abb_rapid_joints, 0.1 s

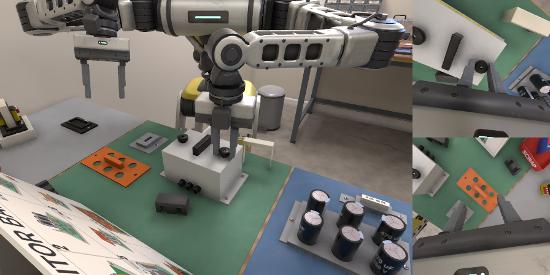R joints 91 56 -76 131 -100 93 37, 398 -181 192, 37 4 -93, 56 -81 19, 60. L joints 85 33 -86 101 -94 92 -115, 437 106 98, 0 0 -100, 6 100 0, 25. Torso joints 387. Base. Camera 863 171 408, -82 -20 -54, -22 97 -2
T_ROB_R: MoveAbsJ [91.1,55.9,-75.7,130.5,-99.8,92.9,36.8], vmax, fine, tool0;
T_ROB_R: g_MoveTo 60.3;
T_ROB_L: MoveAbsJ [84.8,32.6,-85.7,101.0,-94.0,92.2,-115.2], vmax, fine, tool0;
T_ROB_L: g_MoveTo 24.8;
Set_torso [387.2];
Set_base [0.0,0.0,0.0];

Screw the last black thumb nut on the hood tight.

T_ROB_L: MoveAbsJ [85.1,32.6,-86.0,100.9,-93.8,91.9,-143.2], vmax, fine, tool0;
T_ROB_L: g_MoveTo 0.3;
